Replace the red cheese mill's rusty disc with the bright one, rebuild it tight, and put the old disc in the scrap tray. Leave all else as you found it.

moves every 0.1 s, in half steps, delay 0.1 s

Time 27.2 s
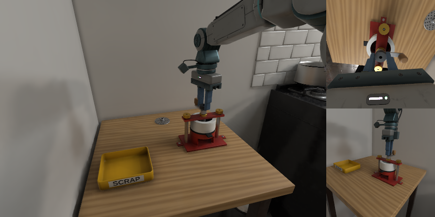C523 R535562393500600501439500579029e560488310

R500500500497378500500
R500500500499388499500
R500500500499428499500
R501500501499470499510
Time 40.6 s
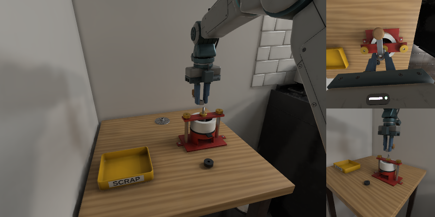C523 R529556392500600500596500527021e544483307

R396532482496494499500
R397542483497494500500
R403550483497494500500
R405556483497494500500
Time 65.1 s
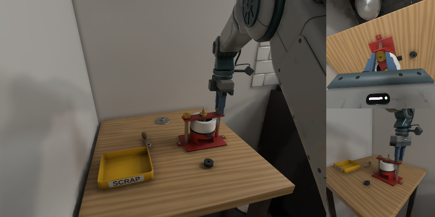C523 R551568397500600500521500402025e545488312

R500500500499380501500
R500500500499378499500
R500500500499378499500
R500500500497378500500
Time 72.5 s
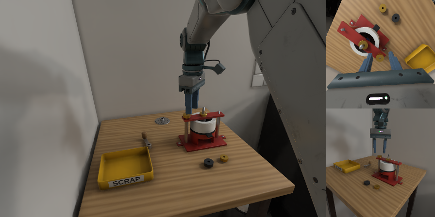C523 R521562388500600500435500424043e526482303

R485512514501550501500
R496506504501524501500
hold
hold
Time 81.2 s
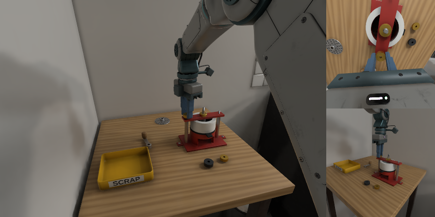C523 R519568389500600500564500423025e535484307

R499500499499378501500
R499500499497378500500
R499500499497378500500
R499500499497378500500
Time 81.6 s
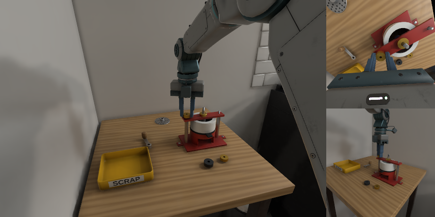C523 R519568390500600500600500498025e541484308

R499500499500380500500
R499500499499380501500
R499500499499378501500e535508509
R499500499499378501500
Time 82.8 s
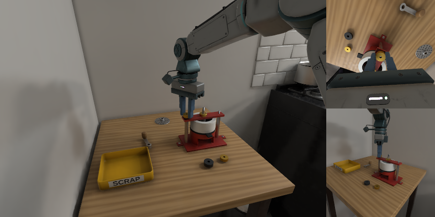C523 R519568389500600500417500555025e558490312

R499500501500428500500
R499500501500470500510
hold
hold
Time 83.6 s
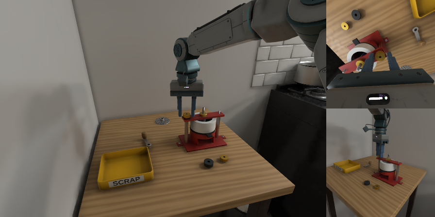C523 R519568389500600500402500520035e560491313

R499500499500616500500
R500500500501620499500
R500500500501622499500
R499500499501622499500
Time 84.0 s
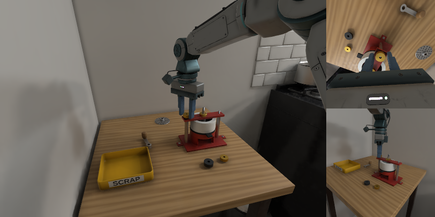C523 R519568389500600500446500584035e553488311

R500500500501622501500
R501500501501620501500
R501500501500620500500e477494496
R500500500500622500500
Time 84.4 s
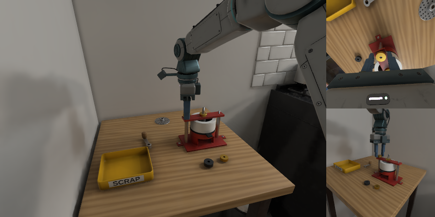C523 R519568389500600500528500596035e548486310

R500498500500622500500
R500498500501622499500
R500500500501620499500
R500500500500620500500
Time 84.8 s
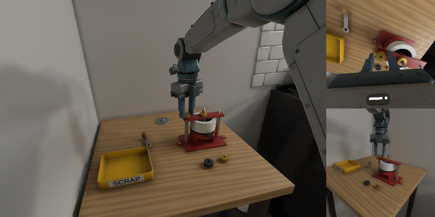C523 R519568389500600500591500541035e542484308

R503498500500622500500
R501498501500622500500
R500500500500622500500
R500500500500620500500
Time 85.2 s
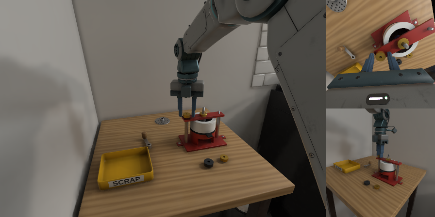C523 R519568389500600500591500458035e536484307

R501500499501620499500e480500496
R500500500501620499500
R500500500501622499500
R500502500500614500500
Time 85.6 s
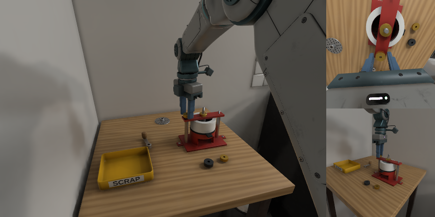C523 R519568389500600500528500404035e531484306

R500502500501572501500
R501500499501528501500
hold
hold
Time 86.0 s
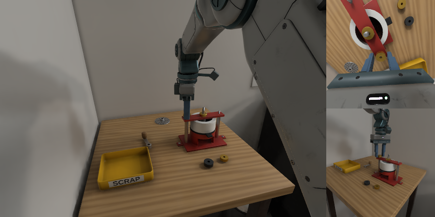C523 R519568389500600500484500401035e529484306

R500500500499500499482
hold
R500500500500500500500
hold
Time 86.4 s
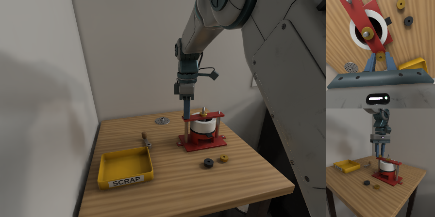C523 R519568389500600500484500401025e529484306

R500500500500492500500
R500500500500452500500
R500500500500410500500
R500500500500384500500
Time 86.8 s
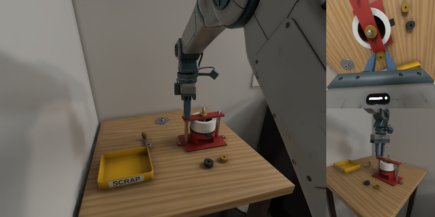C523 R519568389500600500516500401025e531484306

R500498500500380500500
R499498499499378501500
R499498499499378501500
R499498499497378500500
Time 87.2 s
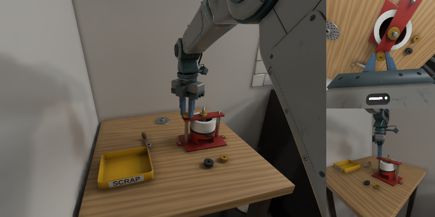C523 R519568390500600500585500447025e536484307

R499498499497380500500
R499498499497380500500
R499498499499378501500
R499498499499378501500e534504506
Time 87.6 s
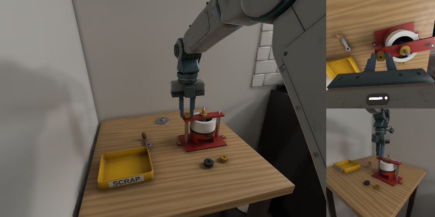C523 R519568390500600500592500540025e542484308

R499498499499378501500
R499498499499378501500
R499498499497378500500
R499498499497380500500
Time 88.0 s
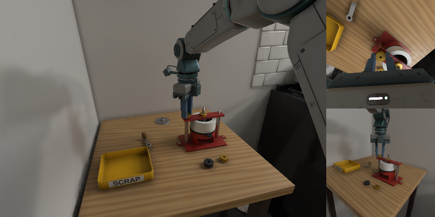C523 R519568389500600500540500592025e548486309

R499498499499380501500
R499498499499378501500
R500500500499378501500
R500500500499378501500e535518512
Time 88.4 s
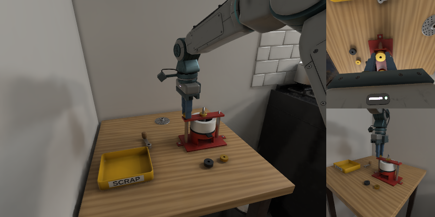C523 R519568389500600501456500590025e553488311

R500500500497380500500
R499500501497380500500
R499500501499388501500
R499500501500426500500
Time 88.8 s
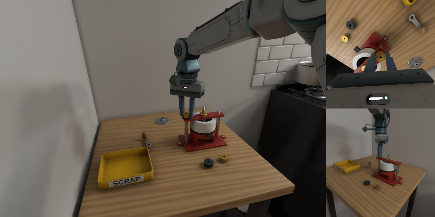C523 R519568389500600500404500528025e560491313

R499500501500470500510
hold
hold
hold
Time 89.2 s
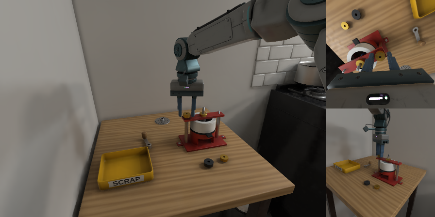C523 R519568390500600500401500515035e560492313

R501500499500508500500
R500500500500548500500
R500500500500592500500
R499500499500616500500
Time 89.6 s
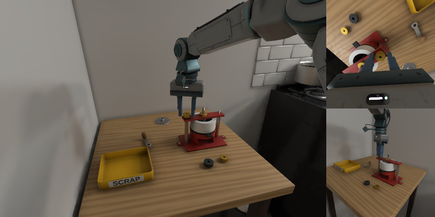C523 R519568390500600500416500554035e558490313

R499500499501620499500
R500500500501620499500e475488492
R500498500501622499500
R503500500500622500500
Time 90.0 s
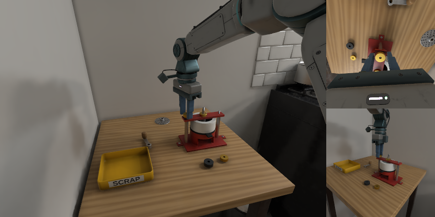C523 R519568389500600500486500599035e552488311

R500498500500622500500
R500500500500620500500
R500500500501620499500
R500500500501622499500
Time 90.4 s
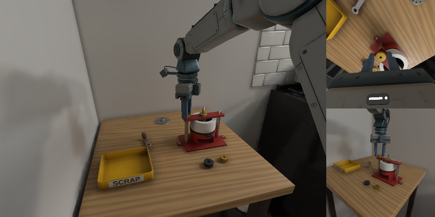C523 R519568389500600500557500582035e546486309

R500498500500622500500
R500500500500622500500
R503500500500620500500
R500500500501620499500
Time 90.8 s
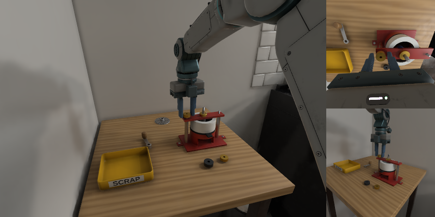C523 R519568389500600500600500499035e540484308

R503498500501622499500
R500500500501622499500e480498496
R501500499501622501500
R503502500501620501500
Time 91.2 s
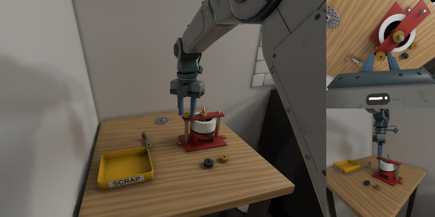C523 R519568389500600500572500431035e536484307

R503500500500620500500
R500500500501620499500
R500500500501612499500
R499500499500574500500
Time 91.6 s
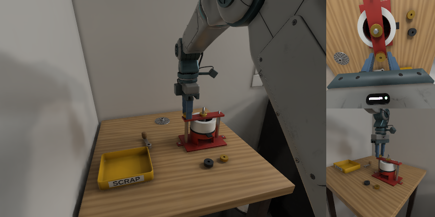C523 R519568389500600500498500400035e530484306

R500500500
hold
hold
R500500500500500500482
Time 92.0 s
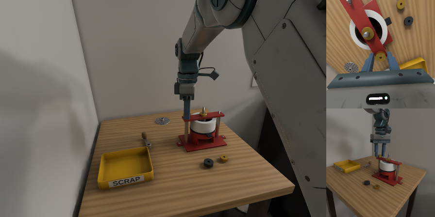C523 R519568389500600500485500401035e529484306

hold
hold
hold
R500500500500492500500
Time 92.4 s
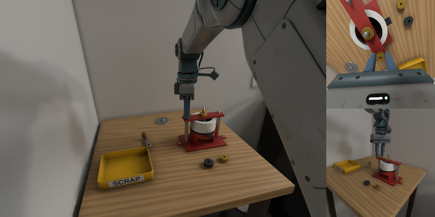C523 R519568389500600500484500401025e529484306

R500500500500452500500
R500500500500410500500
R500500500500384500500
R500498500500380500500
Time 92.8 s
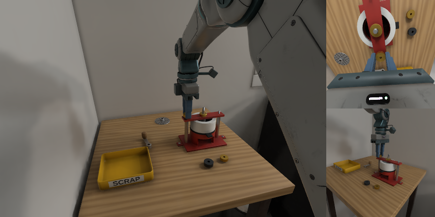C523 R519568389500600500536500407025e532484306

R499498499500378500500
R499498499499378501500
R499498499499378501500
R500498497499380501500
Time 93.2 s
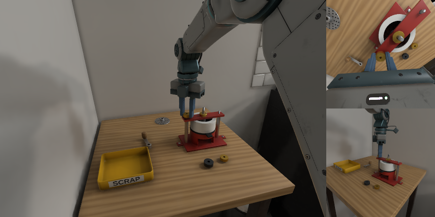C523 R519568390500600500594500467025e538484307

R500498497497380500500
R500498497499378499500e533506508
R500498497499378499500
R500498497497378500500
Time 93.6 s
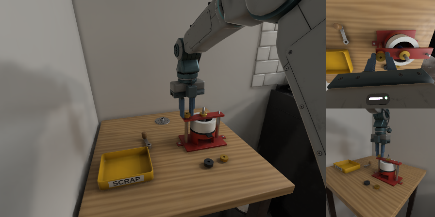C523 R519568390500600501587500549025e544485308

R500498497497378500500
R500498497499378499500
R500498497499380501500
R499498499497380500500
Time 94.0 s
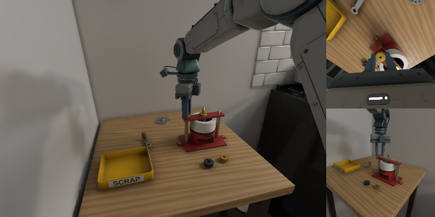C523 R519568389500600500519500598025e549486310

R500498500499378499500
R500498500499378501500
R500498500499378501500
R500498500497380500500
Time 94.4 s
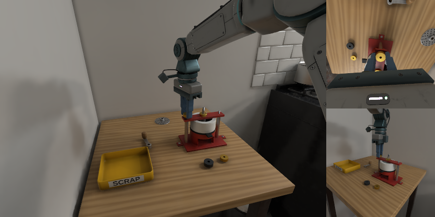C523 R519568389500600500438500579025e555489311

R500500500497380500500e533522514
R501500501500388500500
R500494503501426501500
R499488501
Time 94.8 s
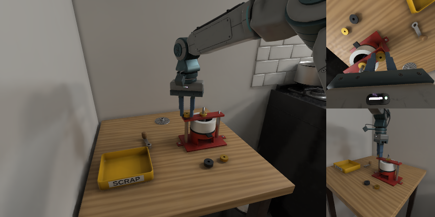C523 R519567389500600500402500517025e560492313

R499490501
hold
hold
hold
R500492500500500500500
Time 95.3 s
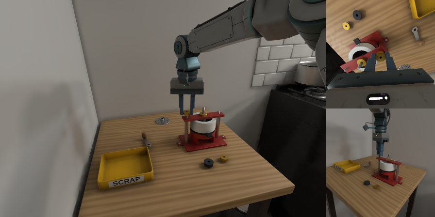C523 R519566389500600500401500515025e560492313

R497482497500504500500
R488478484500518500500
R475484465500536500500
R463508448500556500500
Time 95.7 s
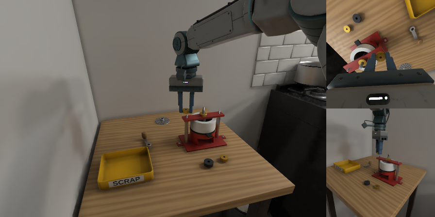C523 R517563386500600500404500527025e559488310

R455538442500572500500
R463566448500580500500
R472582459500582500500
R481592473500580500500
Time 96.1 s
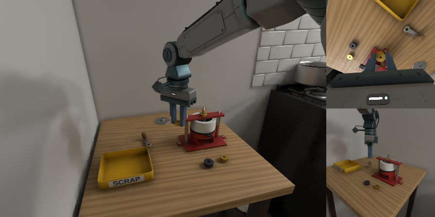C523 R509574376500600500431500573025e553483306

R486594482500578500500
R492586491500566500500
R497572495500550500500
R500554497500528500500
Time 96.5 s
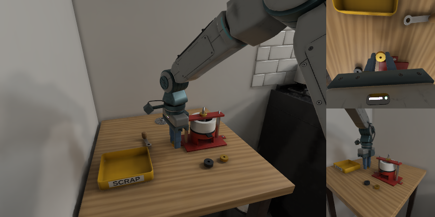C523 R507592373500600499471501596025e548487311

R501538499
R501522501
R500514500
R500508500
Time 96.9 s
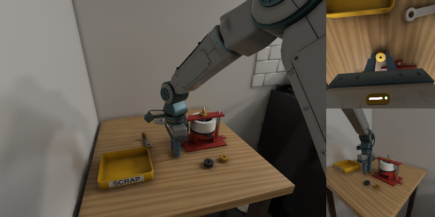C523 R507598373500600500476500597025e547489313

hold
R501504499500500500500
hold
hold
